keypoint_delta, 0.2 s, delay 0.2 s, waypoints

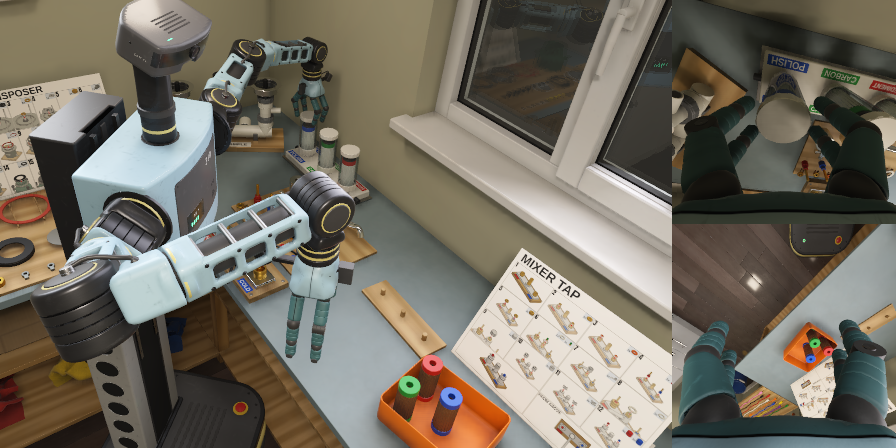R 16 659 583, 0 100 0, 18 0 98, 112, tips 19 -66 131, 19 66 131, -19 66 131, -19 -66 131. L -16 886 1654, 0 100 0, 73 0 -68, 60, tips 19 38 131, 19 -38 131, -19 -38 131, -19 38 131. Base. Camera 1061, 5 63 78, 100 -8 0

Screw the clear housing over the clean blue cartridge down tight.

R500500500500500501500500501 L500500500504500530496500469t500491500i500509500m500509500r500491500 B500500500
